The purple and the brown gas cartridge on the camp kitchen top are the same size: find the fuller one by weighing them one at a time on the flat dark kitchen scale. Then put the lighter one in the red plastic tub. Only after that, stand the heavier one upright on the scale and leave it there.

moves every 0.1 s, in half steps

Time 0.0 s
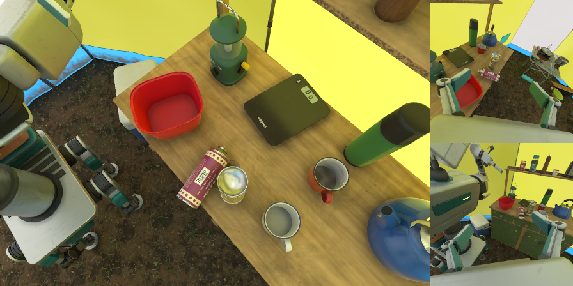C570 R360588184542529586590470467144e284637139 L420579319571550450452482414144e398607405

L500500500500500500464
L515504495503500503500
L539512489507502509500
L575522480511504515500
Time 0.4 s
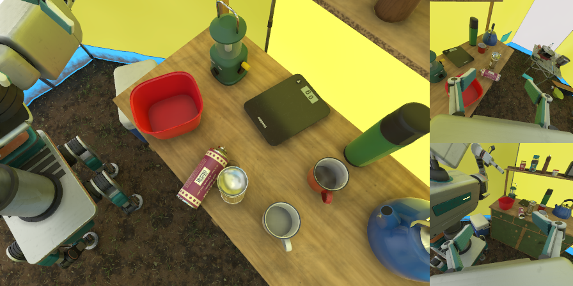C570 R359587184542529586590470467144e284637139 L423579318569553451452483414111e399606405

L606532471515504521500
L629546461517504522500
L637560453520500521500
L636576444518496516500
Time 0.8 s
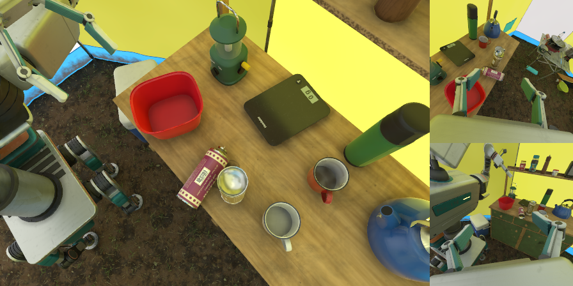C570 R360588184542529586590470467144e284637139 L442586313561565455452485413108e405603403

L631588440517494511500e559482472
L621600434515492506500
L613608431514492501500
L604614427513490499500
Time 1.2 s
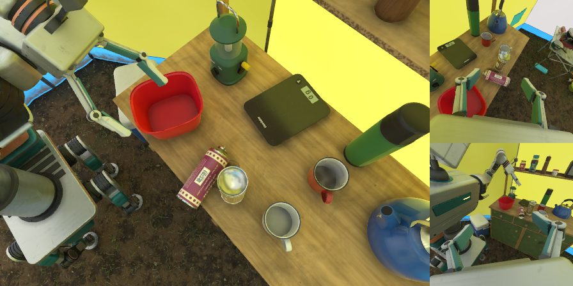C570 R360588184542529586590470467144e284637139 L459599304559571462456489411108e414600398

L599616425512492498500
L590616426510492497500
L583614427510494497500
L572606432508494497500
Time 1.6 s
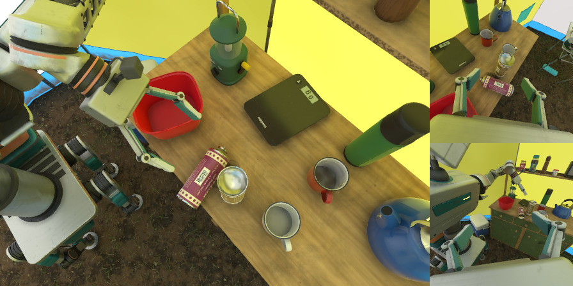C570 R360588184542529586590470467144e285637139 L475619291561573470460496408108e424599391

L563594439508496497500
L553580448506496496500
L545566458505496498500
L531548469
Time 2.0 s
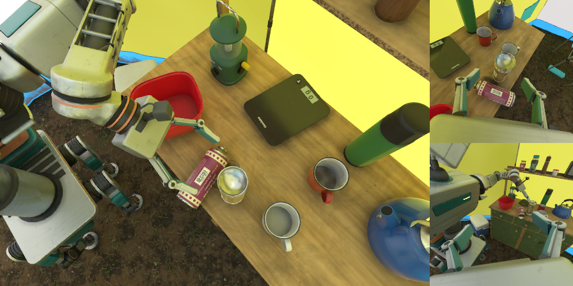C570 R360588184542529586590470467144e285637139 L483631283563574474462500408108e434601384

hold
hold
hold
hold
hold
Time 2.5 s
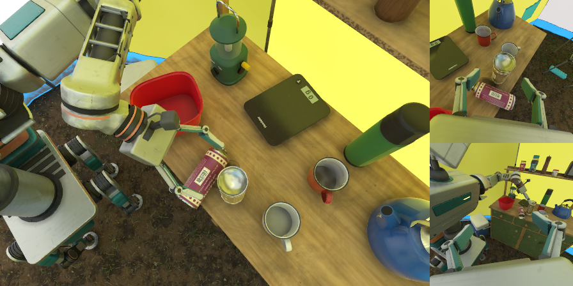C570 R360588184542529586590470467144e285637139 L485634282563573474462500407108e436602381

L517520490
L533538481
L552560473
L559570470
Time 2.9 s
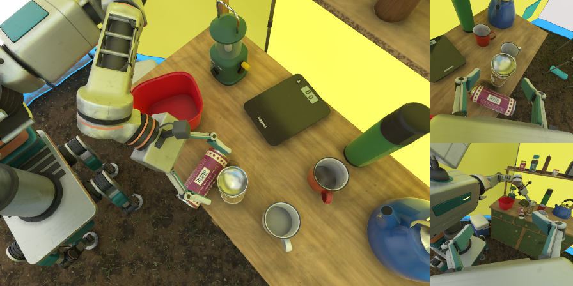C570 R360588184542529586590471467144e285637139 L490639279563574475462500407108e438603379

L558568473
L553564476
L544552481
L536542486
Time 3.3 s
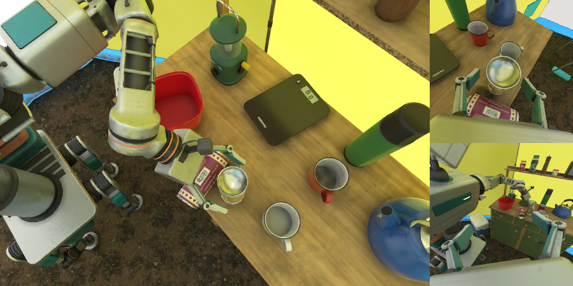C570 R360588184542529586590470467144e285637139 L498649275563574475462500407108e442606375

L523526492
hold
hold
hold
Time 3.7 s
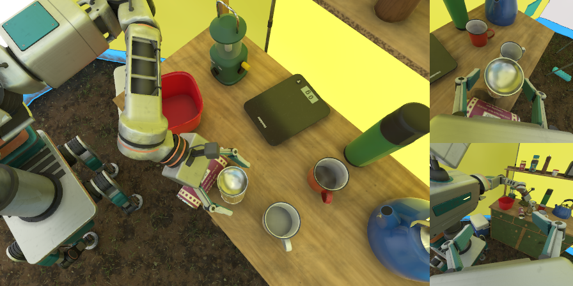C570 R360588184542529586590470467144e285637139 L500652275563573474462500407108e443607374

hold
L500498500500500500460
L500498500500500500460
L500498500500500500460
L500500500500500500460
L500500500500500500460
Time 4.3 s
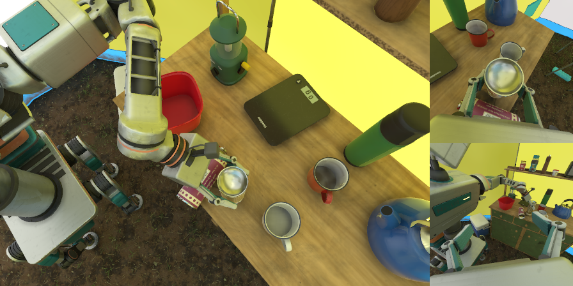C570 R360588184542529586590470467144e285637139 L500651275563573474462500407067e443607374

L500502500500500500460
L500502500500500500490
L500502500500500500490
L502498501500500500490
L511486511
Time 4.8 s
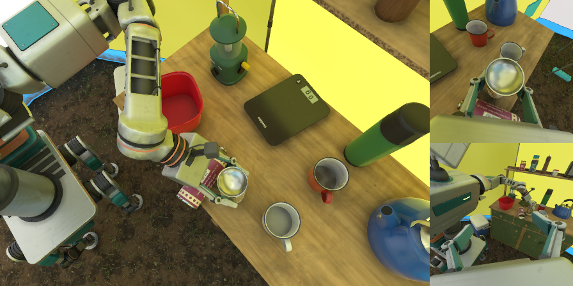C570 R360588184542529586590470467144e285637139 L500651275563573474462500407066e443607374

L522472526500498500500
L544464556503492499500
L562464583503488499500
L576470607503484499500e462478541
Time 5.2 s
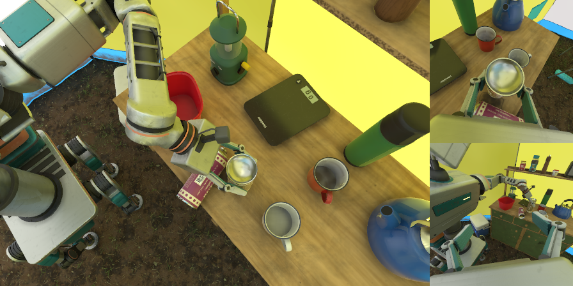C570 R359587184542529586590470467144e285637139 L507647283564574477466501406066e440604377

L586476620501482498500
L587476627501478498500
L587478629501474498500
L582478625501472498500
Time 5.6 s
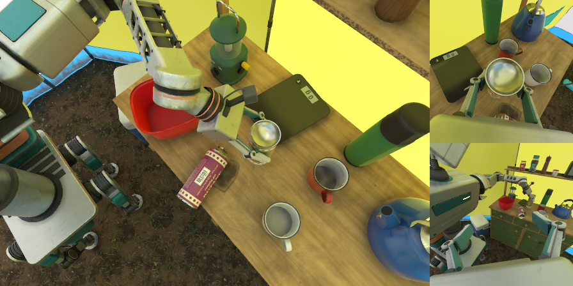C570 R359587184542529586590470467144e284637139 L518644300566574484475501403066e434601384

L578478619500470500500
L571480610498472499500
L565482597498472499500
L554492582498476499500
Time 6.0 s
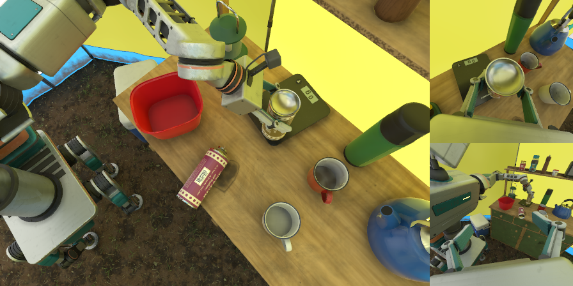C570 R360588184542529586590470467144e284637139 L531641319568574494492500400066e431600386

L543500564500480500500
L528504543
L515502523501492498500
hold
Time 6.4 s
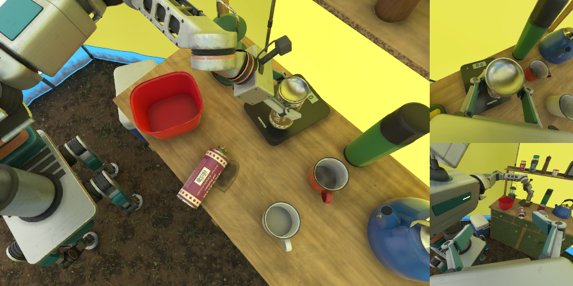C570 R360588184542529586590470467144e284637139 L536641326568573499499500400066e432599385

hold
L500498500500500500500
hold
hold
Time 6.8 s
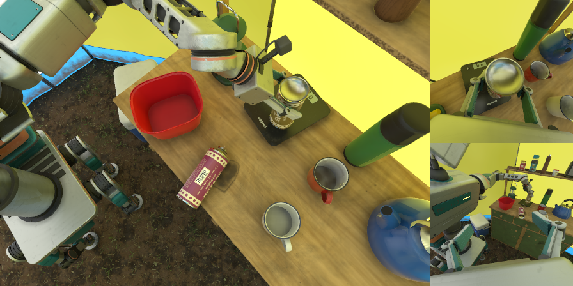C570 R360588184542529586590470467144e284637139 L536641326568573499499500400066e432599385

L500512500
L498526499
L498532499
L498528499
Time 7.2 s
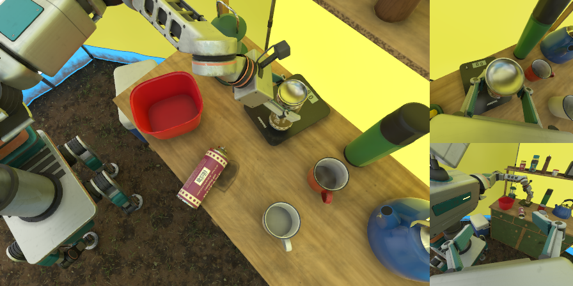C570 R360588184541529586590471467144e284637139 L536645326568573499499500400066e432599386

L500516500
hold
L500502500
hold
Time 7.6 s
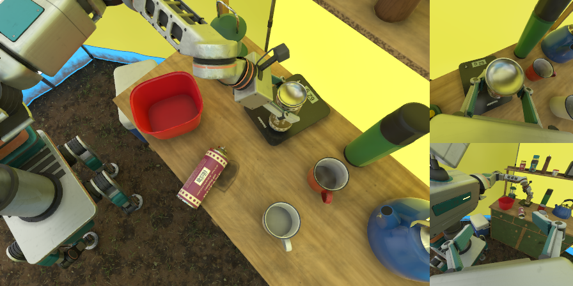C570 R360588184542529586590470467144e284637139 L536647326568573499499500400066e432599386

L498500499
hold
L498502499500500500523
hold
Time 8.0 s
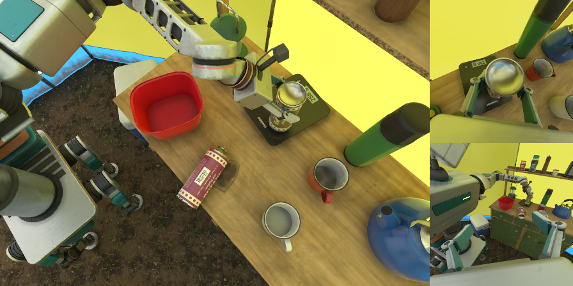C570 R360588184542529586590470467144e284637139 L536647326568573499499500400070e432599386

L500502500
hold
hold
hold
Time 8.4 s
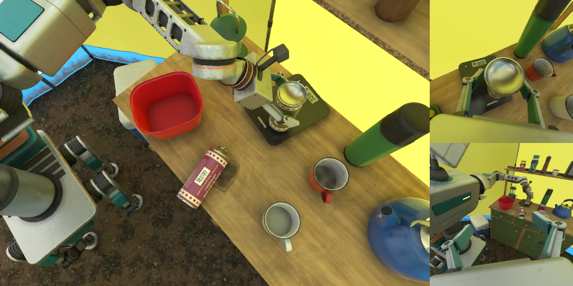C570 R360588184542529586590470467144e284637139 L536647326568573499499500400089e432599386

hold
hold
hold
hold
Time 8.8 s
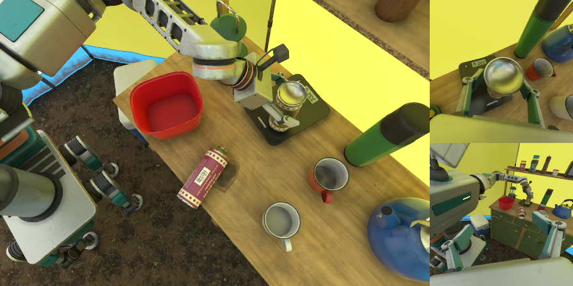C570 R360588184542529586590470467144e284637139 L536647326568573499499500400089e432599386

hold
hold
hold
hold
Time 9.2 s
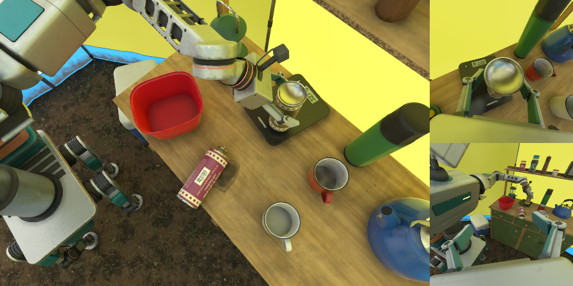C570 R360588184542529586590470467144e284637139 L536647326568573499499500400089e432599386

hold
hold
hold
hold
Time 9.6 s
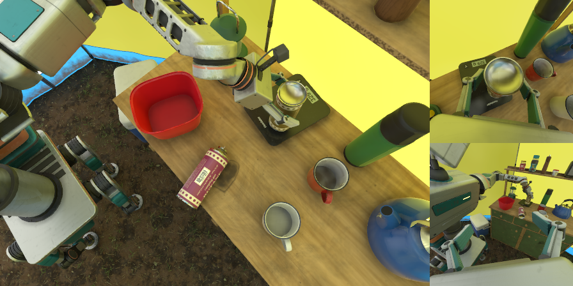C570 R360588184542529586590470467144e284637139 L536647326568573499499500400089e432599386

L500500500500500500460
L500500500500500500460
L500500500500500500460
L500500500500500500460
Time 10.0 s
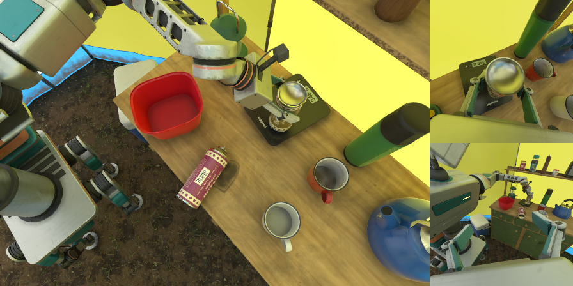C570 R360588184542529586590470467144e284637139 L536647326568573499499500400067e432599386

L500500500500500500460
L500500500500500500490
L498492493500500500490
L495478481499502502490
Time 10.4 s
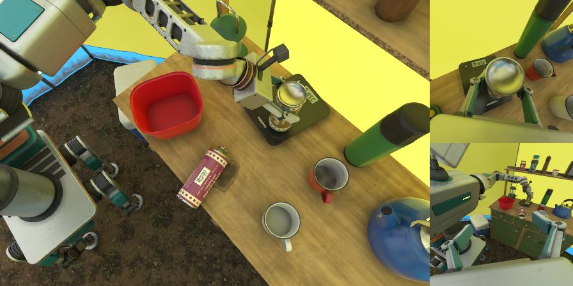C570 R360588184542529586590471467144e284637139 L536647326568573499499500400066e432599386

L490472455499504502500
L481476424502508501500
L474486397502512501500
L471496383501514498500
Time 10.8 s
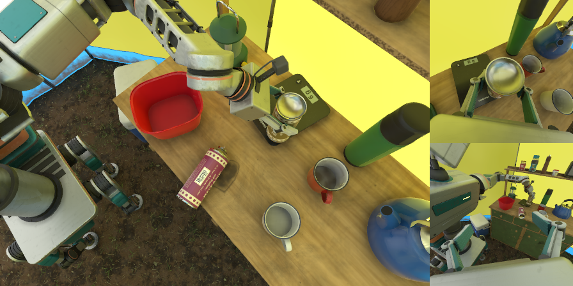C570 R360587184542529586590470467144e284637139 L534644316567574497496501400066e435601382

L471498383501514498500
L472500392499510497500
L475504406498508499500
L479512423
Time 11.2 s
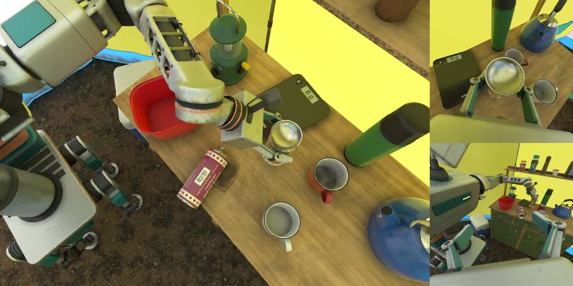C570 R360588184541529586590470467144e284637139 L529644298568573493489501401066e442605375

L484514444
hold
hold
L497500497500502500500
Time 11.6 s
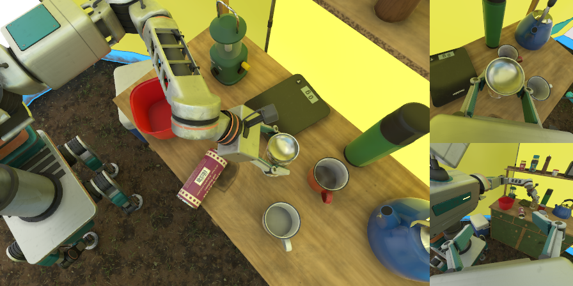C570 R360588184542529586590470467144e284637139 L528646292568573492489500401066e444608372

L498498499
hold
hold
L500512500
L500526500
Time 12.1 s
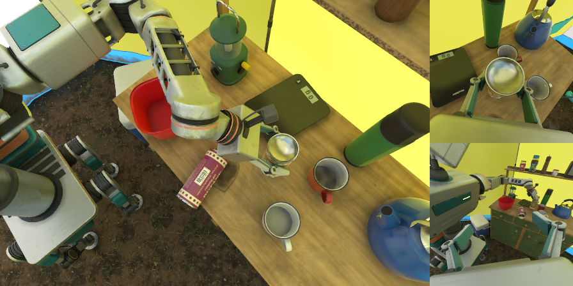C570 R360588184542529586590470467144e284637139 L528646292568573492488500401066e444608372

L500534500
L500530500
L497518501
hold
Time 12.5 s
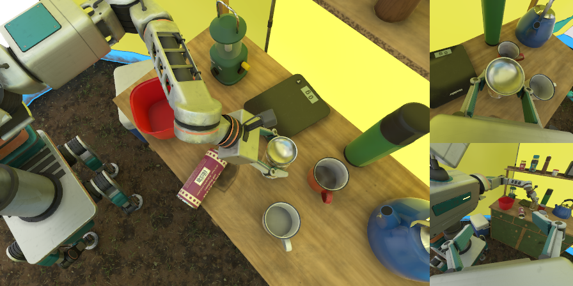C570 R360588184542529586590471467144e284637139 L528651292568573492488500401066e444608372

hold
hold
hold
L500500500500500500540
L500500500500500500540
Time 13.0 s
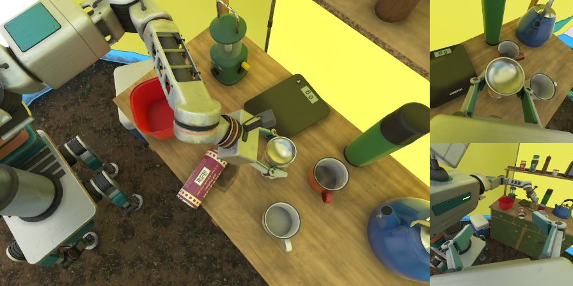C570 R360588184542529586590470467144e284637139 L528651292568573492488500401068e444608372

L500500500500500500540
L500500500500500500533
hold
hold
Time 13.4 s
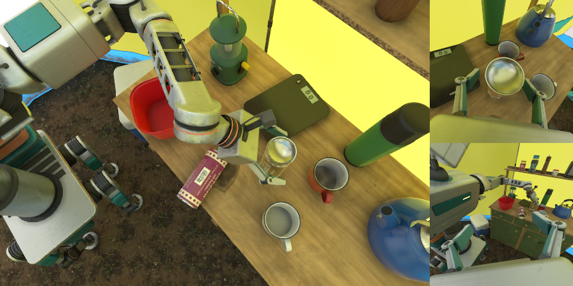C570 R360588184541529586590470467144e284637139 L528651292568573492488500401108e444608372

L496498500501500503500
L478490502507506505500
L454480503516516513500
L417482504532536521500
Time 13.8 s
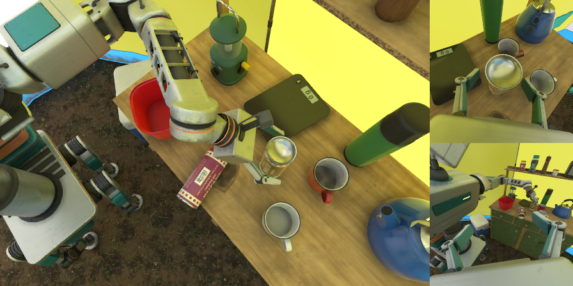C570 R360588184541529586590471467144e284637139 L525650293566575492485503401108e444607373

L386490504549556534500
L368504497561574541500
L361512486566586545500
L362518467564596545500
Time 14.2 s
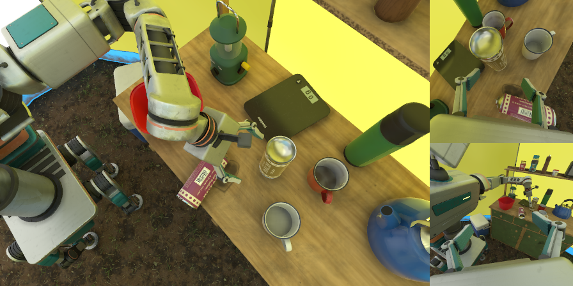C570 R360588184541529586590470467144e284637139 L505650292546589497446525420108e444607372

L365518451561602546500
L371514434560608543500e555522410
L376512421559610541500
L385508416563612538500
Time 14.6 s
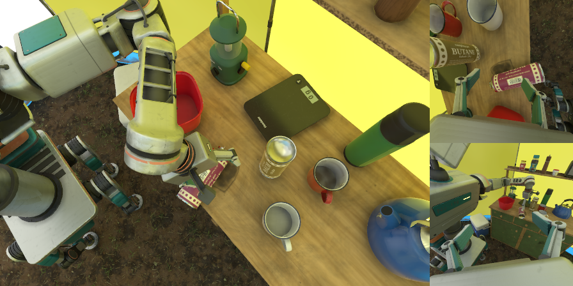C570 R360588184541529586590471467144e284637139 L487652284528596505412528463108e451611361

L394504415567608533500
L411504426568596525500e548442351
L427504441566584518500e533416358
L444502456563570510500e519404372
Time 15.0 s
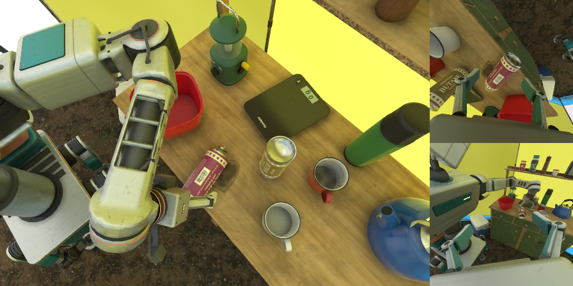C570 R360588184541529586590470467144e285637139 L471654271522593528405514528108e460605339

L456500470556560505500e506404386
L469498481547548501500e497414404
L477500487539538500500e492428422
L486498492526524500500
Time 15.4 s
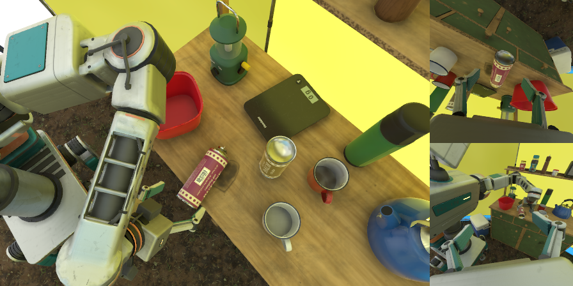C570 R360588184541529586590471467144e284637139 L466654267530585543415503552108e460591322

hold
hold
hold
hold
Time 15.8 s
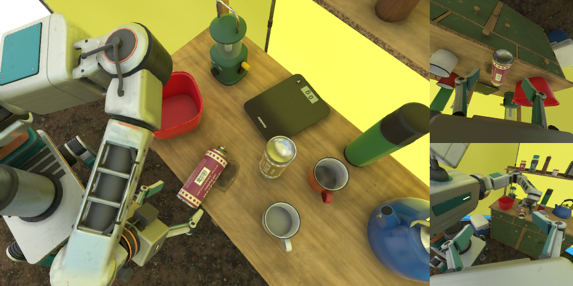C570 R360588184542529586590471467144e284637139 L465653267533582547418500557108e459588318

hold
L511524515e501506513
L523550529500498500500e503514525
L534574546e503520540
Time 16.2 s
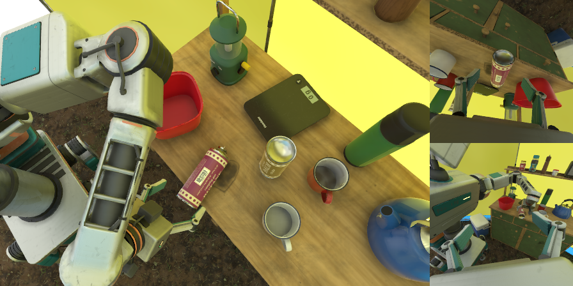C570 R360588184542529586590471467144e284637139 L467657269533582547418500557108e460588320

L540586552e503524542
L538586552500498500500e503532540
L533582547e503536540
L528568539e503534531
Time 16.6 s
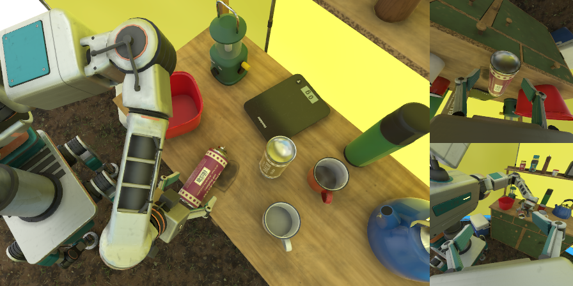C570 R360588184542529586590470467144e284637139 L473670277532582548417500556108e460593326

L522554530
L513534520
hold
hold
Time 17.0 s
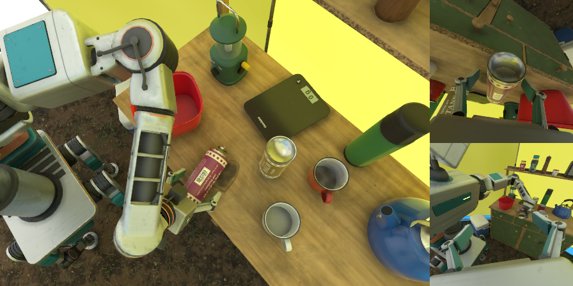C570 R360588184542529586590470467144e284637139 L475676280532582548417500556108e460596329

hold
hold
L500500500500500500460
L500500500500500500460
L500500500500500500460
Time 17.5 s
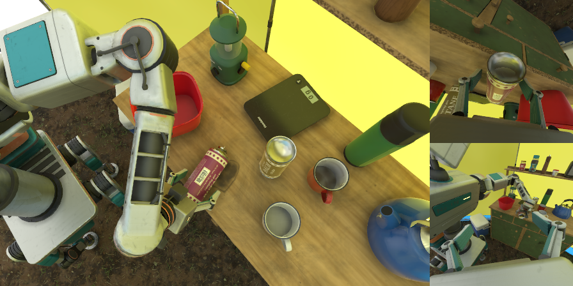C570 R360588184542529586590470467144e284637139 L475676280532582548417500556088e460596329

L500500500500500500460
L500500500500500500460
L500500500500500500490
L502496501498498499490
